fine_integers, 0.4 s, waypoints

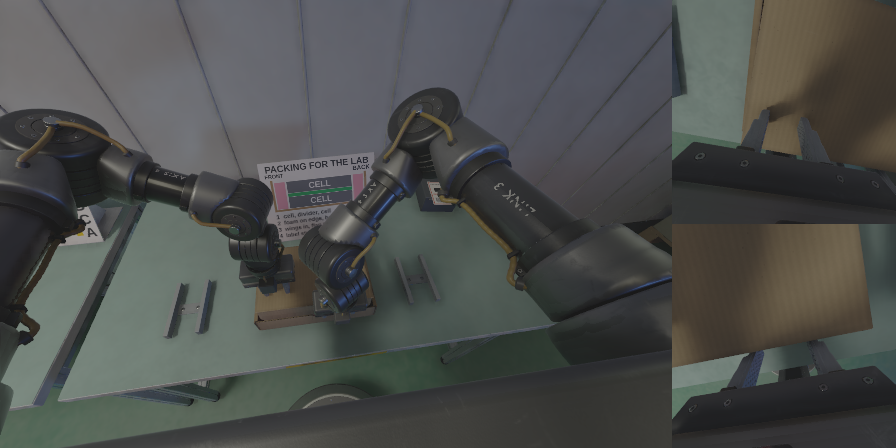R 346 -44 84, 13 1 -99, 1 -100 0, 60. L 409 102 113, 0 -1 -100, 1 -100 1, 40. Camera 124 -9 704, 62 -8 -78, -13 -99 0
34562,-4392,8445,-31293,-143,-2089,5978,40857,10213,11287,31355,207,68,4023

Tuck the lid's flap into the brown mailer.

32992,-6133,10043,-31294,-128,-2210,4086,40723,10210,10224,31344,215,47,4020
